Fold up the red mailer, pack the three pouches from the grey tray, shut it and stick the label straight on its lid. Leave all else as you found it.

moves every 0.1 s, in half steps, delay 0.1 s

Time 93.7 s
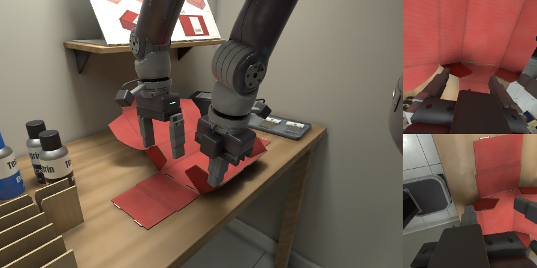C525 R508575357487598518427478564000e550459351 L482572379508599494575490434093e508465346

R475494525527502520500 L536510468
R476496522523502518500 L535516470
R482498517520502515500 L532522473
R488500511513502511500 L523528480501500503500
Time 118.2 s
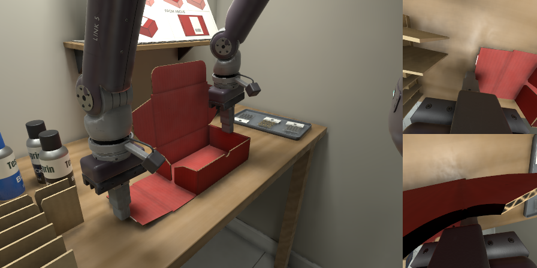C525 R520572413508599510564487575000e554461390 L466587344500600499564501577000e494467328

L513460513
L509472511
L506490506
hold
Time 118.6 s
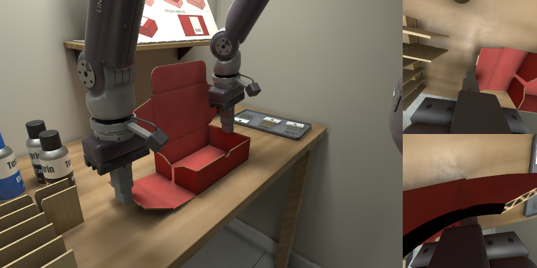C525 R520572413508599510564487575000e554461390 L468580346500600499564500577000e497461328

hold
L506488508
L510476514
L517466520
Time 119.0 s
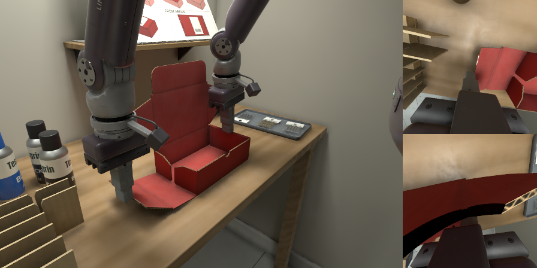C525 R520572413508599510564487575000e554461390 L468579346500600500564500577000e497460328

L521458526
L525454532
L525458532
L501486503
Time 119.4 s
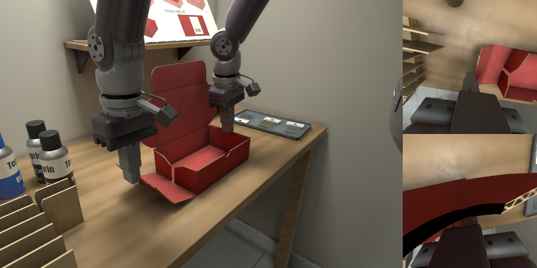C525 R520572413508599510564487575000e554461390 L472570350500600499564500577000e502453330

L472520470
L460552455
L463568458
L477570474
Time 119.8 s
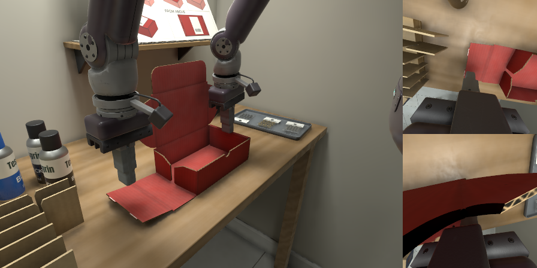C525 R520572413508599510564487575000e554461390 L468573347501600500564500577000e498456327

L491560489
L499536496
L501512498
hold
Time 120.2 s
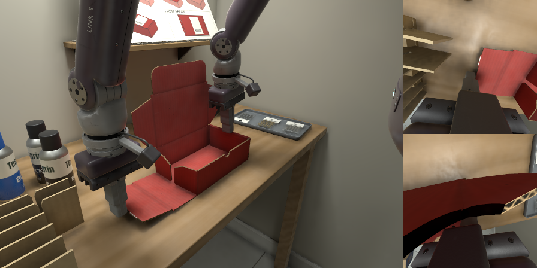C525 R520572413508599510564487575000e554461390 L465586343501600500564500577000e494467326

hold
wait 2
L499500502
hold
hold
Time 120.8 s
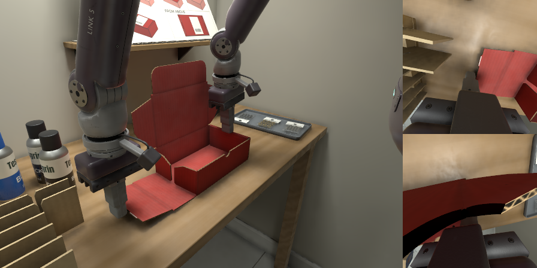C525 R520572413508599510564487575000e554461390 L465586343500600500564500577000e494467326

hold
L497506501
L497514503
L501516504
L504510506
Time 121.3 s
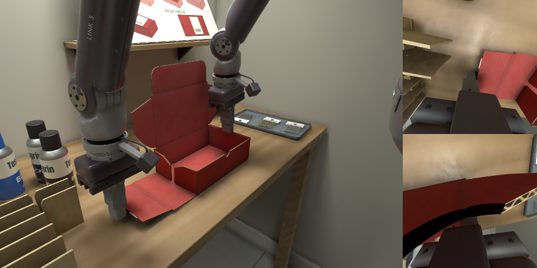C525 R520572413508599510564487575000e554461390 L464588343501600500564500577000e493468326

L506504508
L508498509
L508484509
L510470509503500497500
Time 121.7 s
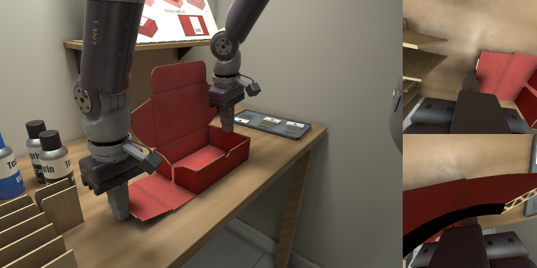C525 R520572413508599510564487575000e554461390 L465588345500600500564500577000e494469328

L515456513508500494500
L519446519511500493500
L525440527509500490500
L532440536510500489500
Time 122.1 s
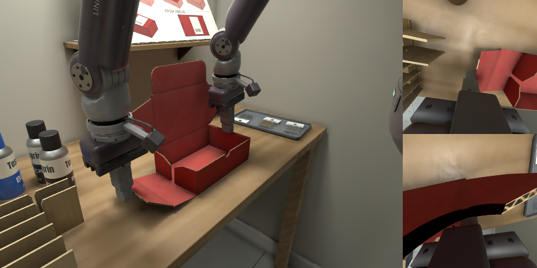C525 R520572413508599510564487575000e554461390 L468578348504600505564493577000e496462327

L540442545509500490500
L544450550509500492500
L551460557
L553470562503500497522
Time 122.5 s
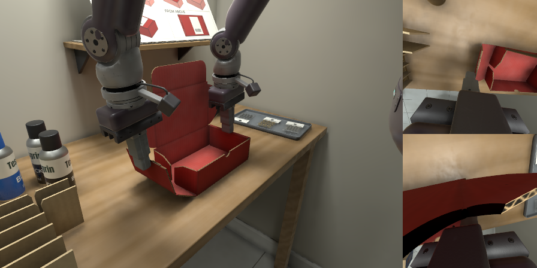C525 R520572413508599510564487575000e554461390 L476567357510599511563485576000e501452328

L550480559
L544492552501500498540
L537504546500500500523
L531514540500500500522
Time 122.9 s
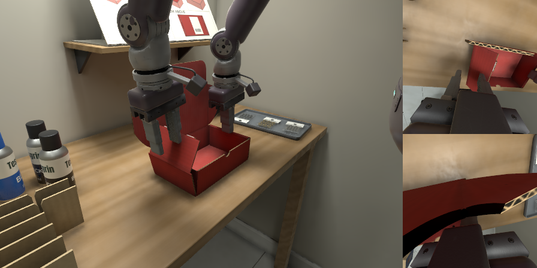C525 R520572413508599510564487575000e554461390 L486564369510599512563485576045e508449334

L523528526503500499500
L512538514503500497504
L503528503
L500514500503500499503
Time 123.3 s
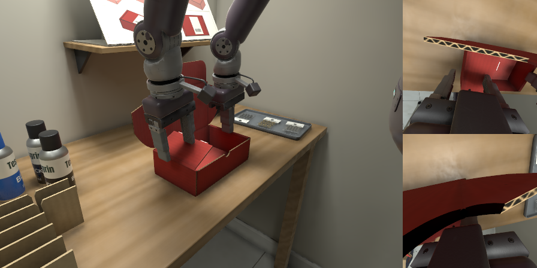C525 R520572413508599510564487575000e554461390 L490570374511599513563483576066e510453339

L501524503506500496500
L504540506509500492494
L504538506509500492500
L504528506509500492488
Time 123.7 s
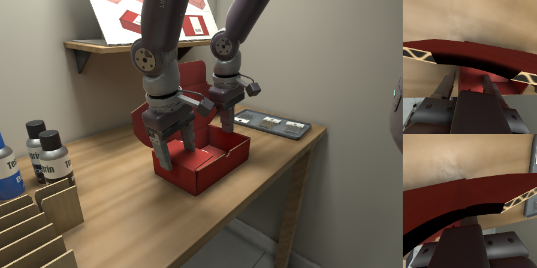C525 R520572413508599510564487575000e554461390 L490575374515597517562477575063e508458339

L506524506511500491500
L506526506509500492494
L504530501500500500500
L501530498489500509492
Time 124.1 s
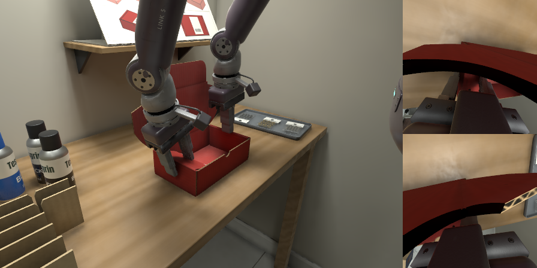C525 R520572413508599510564487575000e554461390 L491581376520595523561469573046e505464338

L497530495474500521500
L499532496465500530493
L496522494464500532495
L492516493470500526487
